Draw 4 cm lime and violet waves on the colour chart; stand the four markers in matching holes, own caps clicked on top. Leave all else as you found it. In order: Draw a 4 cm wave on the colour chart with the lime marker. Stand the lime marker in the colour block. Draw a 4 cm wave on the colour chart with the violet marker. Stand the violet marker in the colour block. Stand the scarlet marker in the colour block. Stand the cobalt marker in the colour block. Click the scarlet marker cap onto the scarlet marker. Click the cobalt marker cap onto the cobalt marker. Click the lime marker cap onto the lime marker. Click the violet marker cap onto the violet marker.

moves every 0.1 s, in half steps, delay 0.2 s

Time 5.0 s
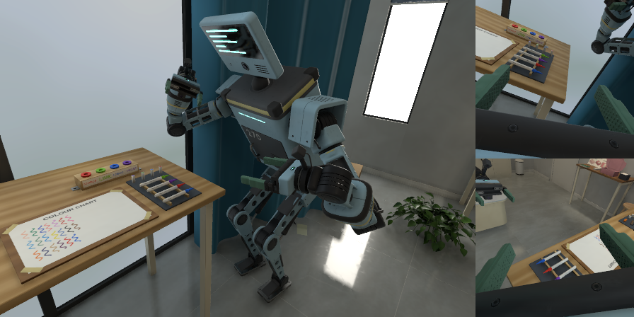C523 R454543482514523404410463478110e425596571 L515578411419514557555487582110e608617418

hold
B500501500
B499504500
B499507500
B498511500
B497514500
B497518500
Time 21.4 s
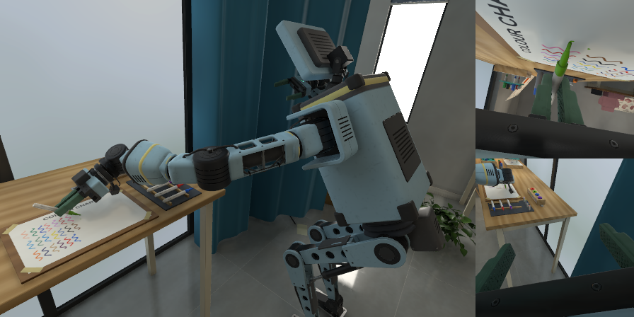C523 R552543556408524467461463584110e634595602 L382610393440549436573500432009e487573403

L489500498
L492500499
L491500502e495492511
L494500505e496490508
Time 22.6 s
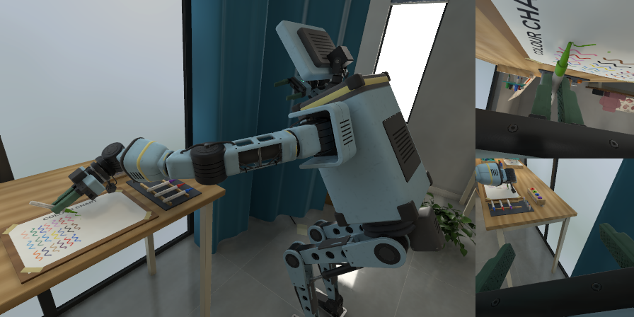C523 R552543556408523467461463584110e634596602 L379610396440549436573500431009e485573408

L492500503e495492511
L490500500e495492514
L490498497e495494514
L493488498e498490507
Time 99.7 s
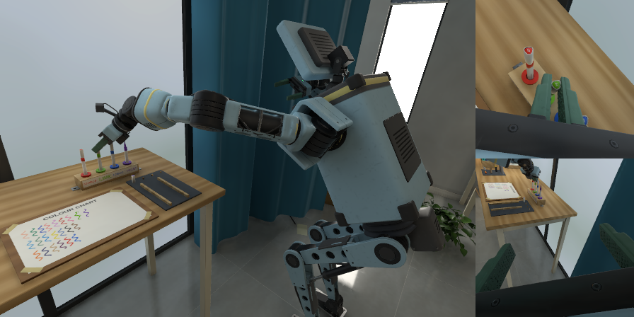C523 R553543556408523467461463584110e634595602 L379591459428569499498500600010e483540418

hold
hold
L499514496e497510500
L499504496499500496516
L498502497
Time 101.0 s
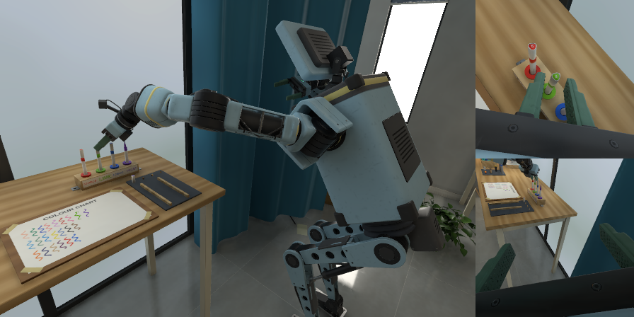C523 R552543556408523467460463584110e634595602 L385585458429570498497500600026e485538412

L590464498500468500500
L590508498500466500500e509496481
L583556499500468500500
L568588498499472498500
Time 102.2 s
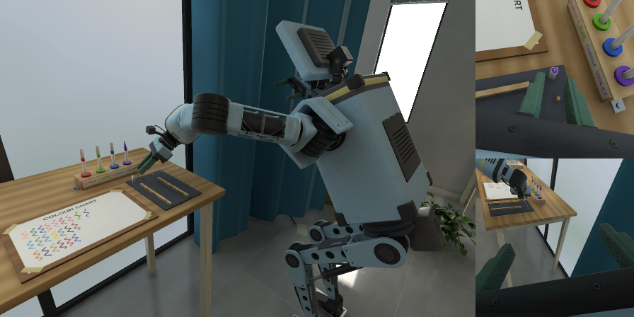C523 R552543556408524467461463584110e634595602 L416609457434569470458500591026e485540410

hold
L491510494502498499500
L480520490
L477524489499498498500
L478522491
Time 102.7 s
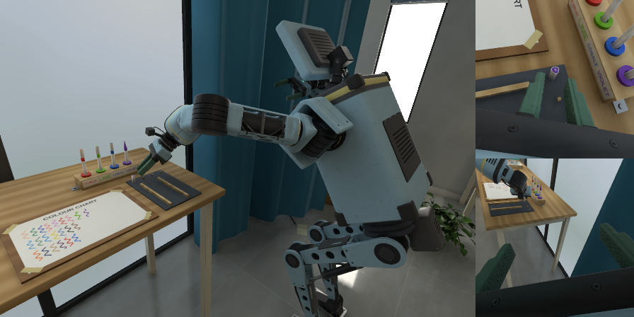C523 R552543556408523467461463584110e634595602 L415611456435570470457499590026e484541411

L481518491e495514506
L485516493e497516500
Le498506501
hold
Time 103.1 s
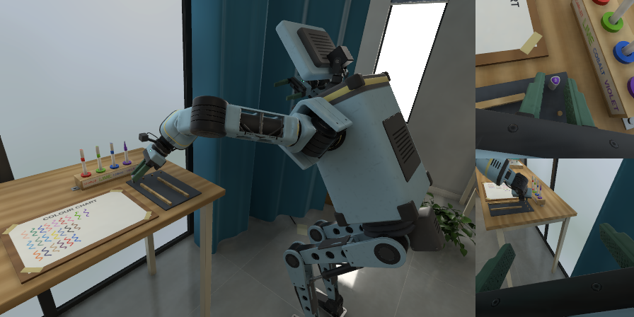C523 R552543556408524467461463584110e634595602 L410615454436570469456500590026e483544413

hold
L500502500500500500474
hold
L500500500
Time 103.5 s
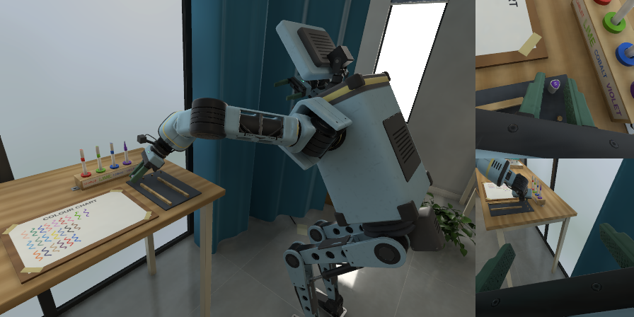C523 R552543556408523467461463584110e634595602 L410616454436570469457500590026e483544413

hold
hold
hold
L500476500
L500452500500502500500
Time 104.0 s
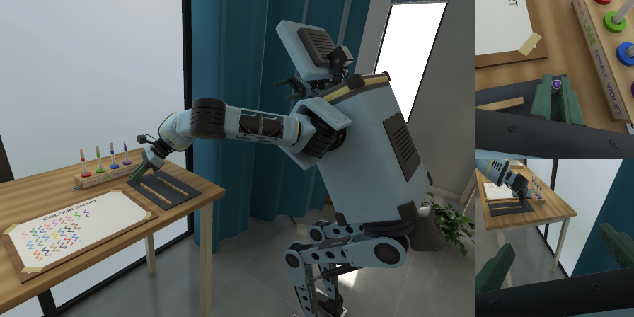C523 R552543556408524467461463584110e634595602 L410616454436570469457500590010e483544413

L503432508500506500500
L504422519500510500500
L509416546500522500500
L514418567499532498500
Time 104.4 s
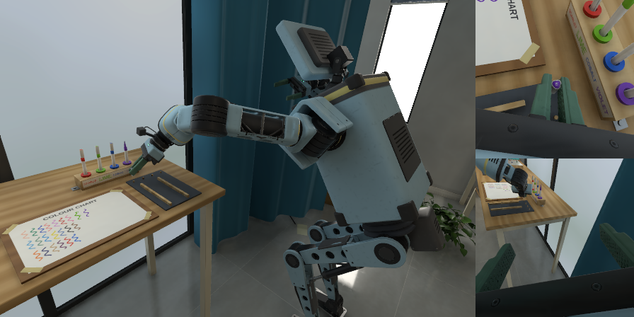C523 R552543556408523467461463584110e634595602 L410607455435570470459500591010e485541410

L515422578499538498500
L511432576499538498500e505480506
L499452560500532500500
L488474538500522500500
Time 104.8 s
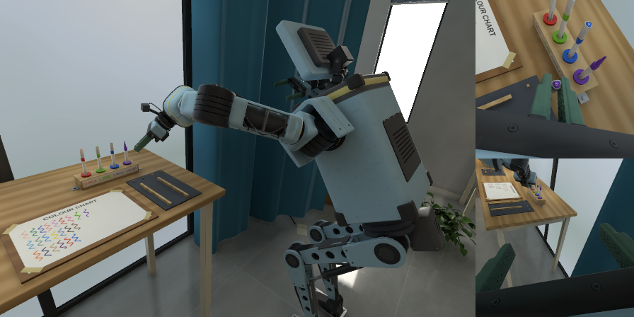C523 R552543556408523467461463584110e634595602 L413587470430570487483501599010e487533410

L490488520500512500500
hold
hold
hold
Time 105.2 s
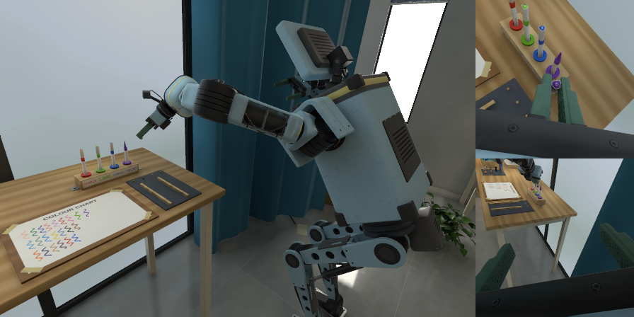C523 R552543556408524467461463584110e634595602 L411581477429571497497501600010e487532412

hold
L482500499
L460502500
L447504502
L442504503
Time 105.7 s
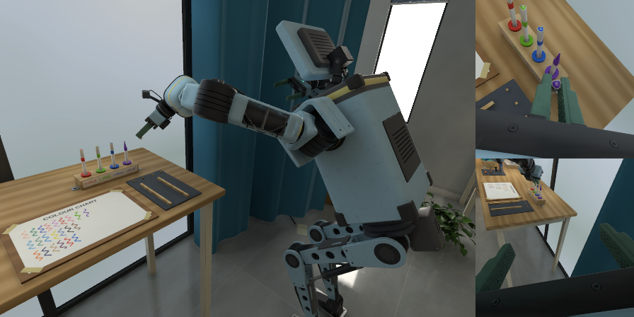C523 R552543556408523467461463584110e634595602 L409581477429571497497501600010e486532414

L451504501501502502500
L464506499
L479508498
L490510500
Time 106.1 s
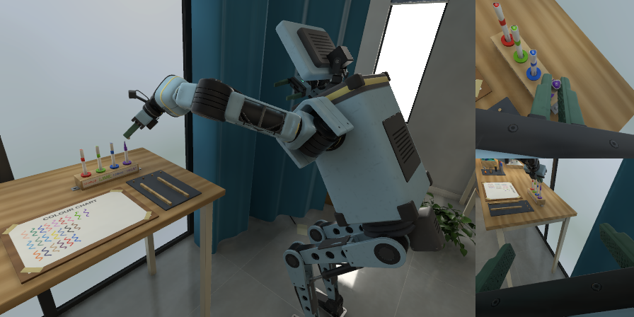C523 R552543556408524467461463584110e634595602 L397583477429571498498501600010e484533419

L496516501
L500522500
L500526500
L500526500
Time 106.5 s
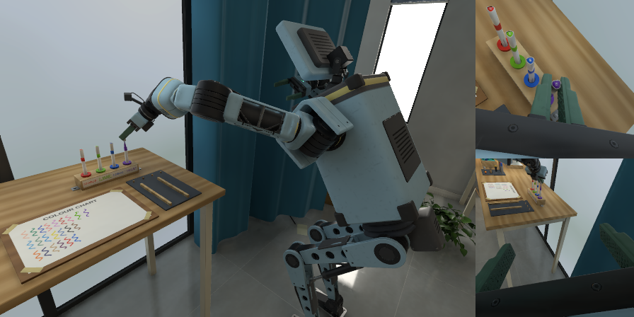C523 R552543556408523467461463584110e634595602 L395586477429570498498501600010e484534420

L500522500
L500518500
L500518500
L502524499500500497500
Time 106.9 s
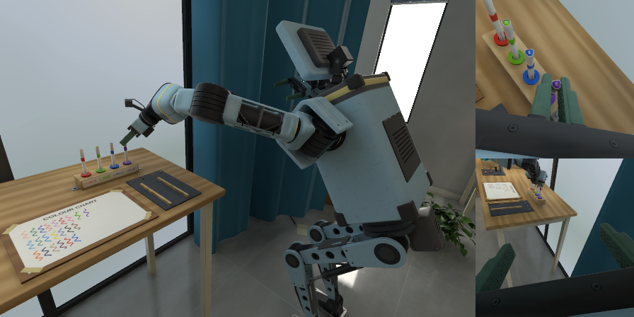C523 R552543556408524467461463584110e634595602 L395590477429570498498501600010e483536421

hold
L499524496
hold
hold
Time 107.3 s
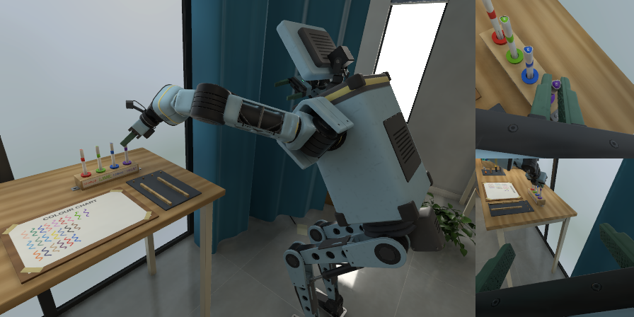C523 R553543556408523467461463584110e634595602 L395591478428569499498500600010e483536421

L498512497
L498504497499500496516
L499502498
L500502497499500498500
hold
L503496500
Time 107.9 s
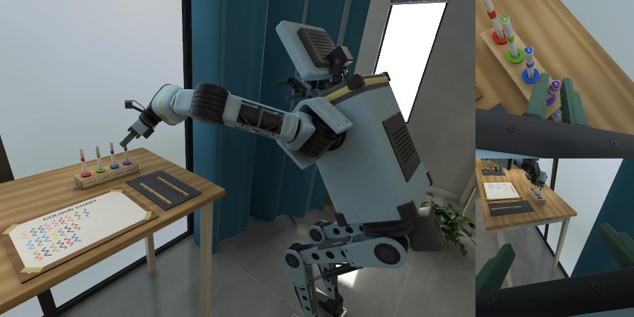C523 R552543556408524467461463584110e634595602 L395591477429571498498500600026e483536421

L517482503
L534466502500500500507e508488477
L550448501e512484466
L562440499500500500518
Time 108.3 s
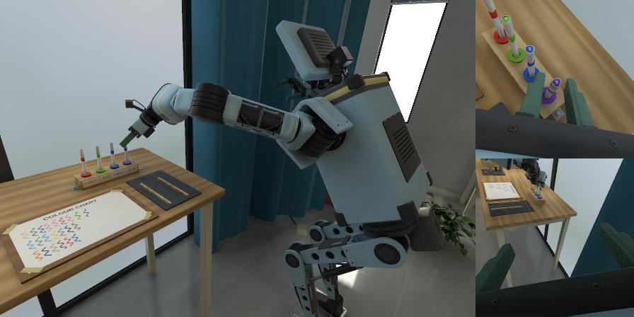C523 R552543556408524467460463584110e634595602 L398589478429571498498501600032e484534418

L567434500
L567434500499498498513
L553446501
L538462502500500500500
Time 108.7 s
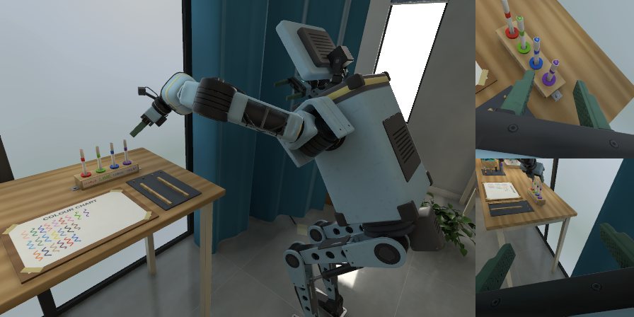C523 R552543556408523467460463584110e634595602 L411575478429570498498500600058e488529411

L520482500
hold
hold
hold
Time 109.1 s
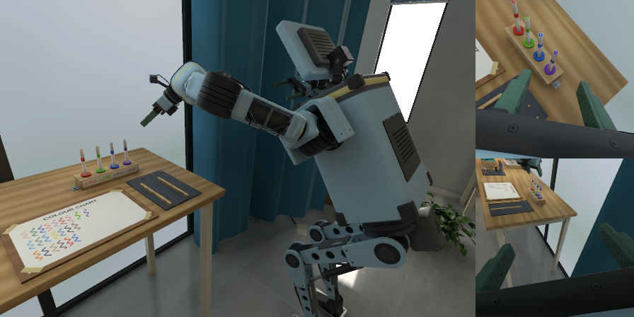C523 R552543556408523467461463584110e634595602 L418568478429570498498500600060e490527409

hold
hold
hold
hold
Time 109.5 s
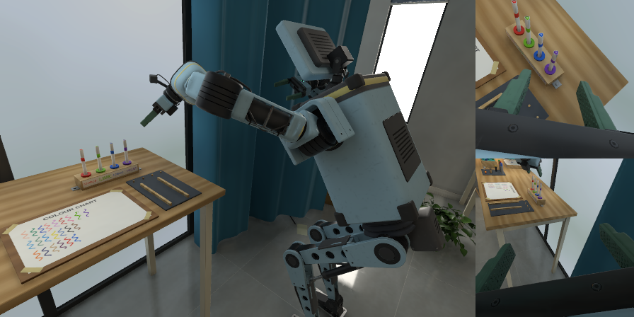C523 R552543556408523467461463584110e634595602 L418568478429571498498501600060e490527409

hold
hold
hold
hold
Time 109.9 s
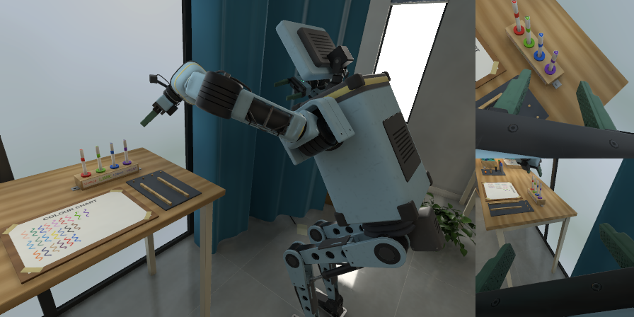C523 R552543556408523467461463584110e634595602 L418568478429571498498501600060e490527409

done
